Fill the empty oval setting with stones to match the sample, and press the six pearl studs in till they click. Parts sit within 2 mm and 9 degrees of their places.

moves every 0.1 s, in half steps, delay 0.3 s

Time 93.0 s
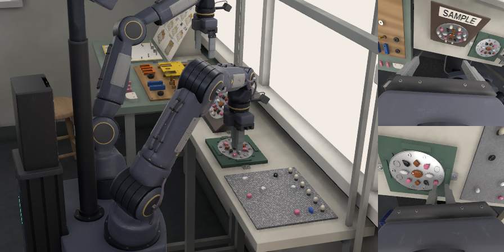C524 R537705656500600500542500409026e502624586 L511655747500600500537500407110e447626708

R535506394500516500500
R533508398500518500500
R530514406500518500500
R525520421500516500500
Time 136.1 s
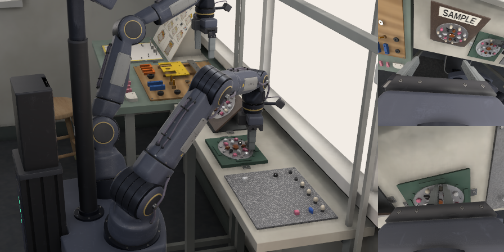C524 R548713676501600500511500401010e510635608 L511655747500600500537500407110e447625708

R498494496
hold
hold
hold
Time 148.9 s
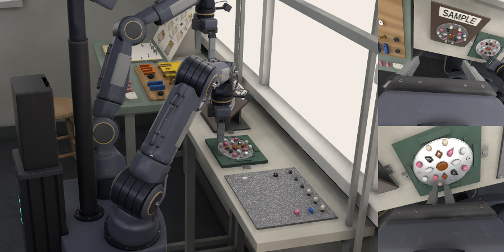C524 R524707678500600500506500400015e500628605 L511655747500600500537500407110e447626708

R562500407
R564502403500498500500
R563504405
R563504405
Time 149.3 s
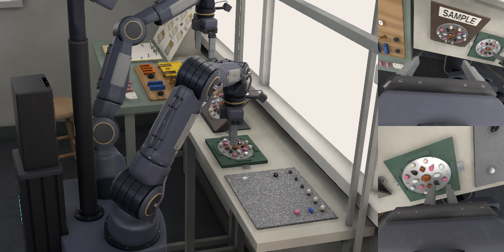C524 R534704664500600500506500400024e501625594 L511655747500600500537500407110e447626708

R562502407
R561502406
R564504403
R563504405
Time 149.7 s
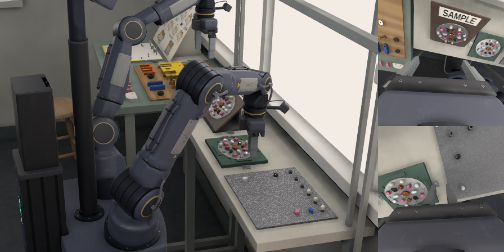C524 R550704642500600500506500400024e502624580 L511655747500600500537500407110e447626708

R562504407
R564502403
R562502407
R562502407498498499500
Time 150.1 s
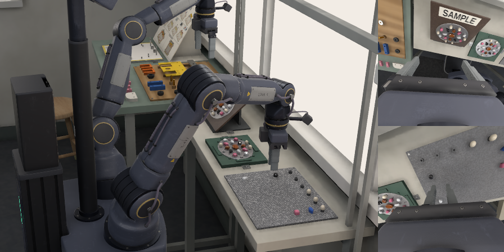C524 R561705625500600500507500400024e503624574 L511655747500600500537500407110e447626708

R561504409
R555510414
R551514421e542532486
R540518440
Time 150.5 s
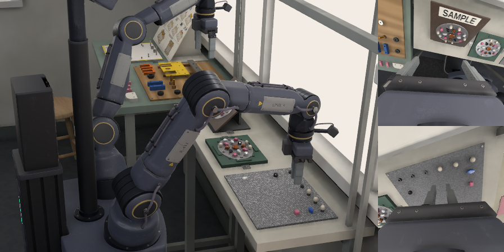C524 R577705603500600500507500400024e507628568 L511655747500600500537500407110e447626708

R527522456
R514516478
hold
R498500499
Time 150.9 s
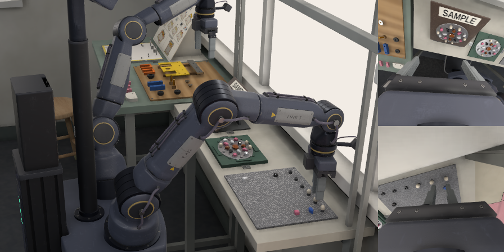C524 R586707589500600500507500400024e512631565 L511655747500600500537500407110e447626708

hold
hold
hold
R496500502
hold
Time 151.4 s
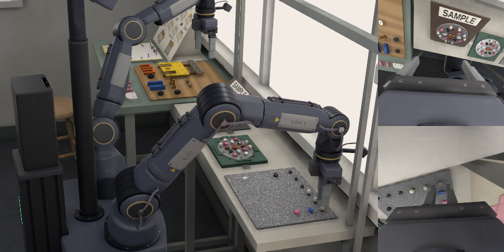C524 R588709587500600500507500400024e513632565 L511655747500600500537500407110e447626708

hold
hold
R497514501
R498526499
R498530499
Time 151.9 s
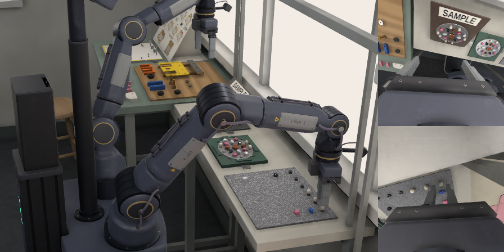C524 R588709587500600500507500400024e513632565 L511655747500600500537500407110e447626708

R497522498
hold
hold
R497502501
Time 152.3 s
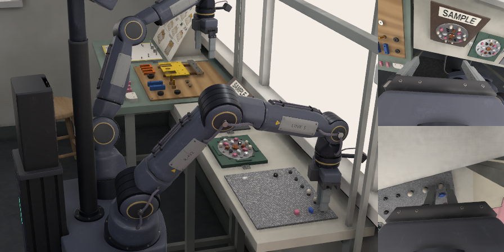C524 R588714587500600500507500400024e514633565 L511655747500600500537500407110e447626708

R497502501500500500476
hold
R498500499
hold
hold
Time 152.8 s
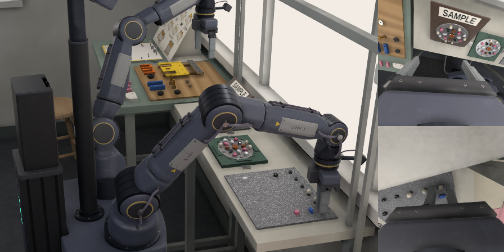C524 R588715587500600500507500400024e514633565 L511655747500600500537500407110e447626708

hold
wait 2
R498478499
R494456501
R485450517501498498500
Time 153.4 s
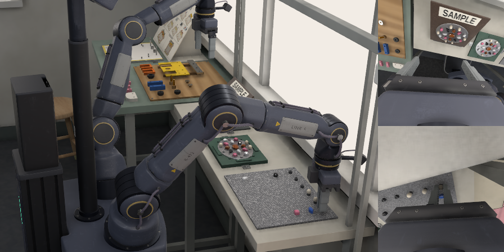C524 R588715587500600500507500400010e514633565 L511655747500600500537500407110e447626708

R471462536500496500500
R455476557500494500500
R444484571500492500500
R434492584502492501500
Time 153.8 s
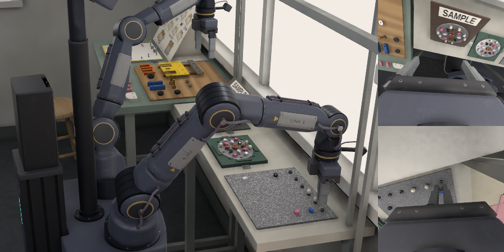C524 R587708588500600500508500400010e512631565 L511655747500600500537500407110e447626708

R429498588502494501500
R427502591500494500500
R429500592500492500500
R428502594500492500500
